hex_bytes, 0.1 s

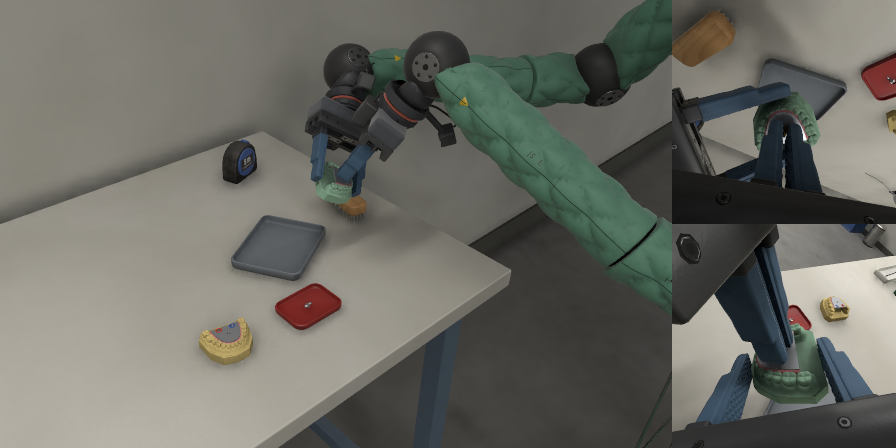R 9 504 867, -10 52 -85, -82 -52 -23, 60. L 25 484 863, -55 83 8, -19 -3 -98, 5. Camera 629, 1 56 83, 100 -2 0

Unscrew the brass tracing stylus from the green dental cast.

8008008018008008008B38038037FB8047FD590FFF
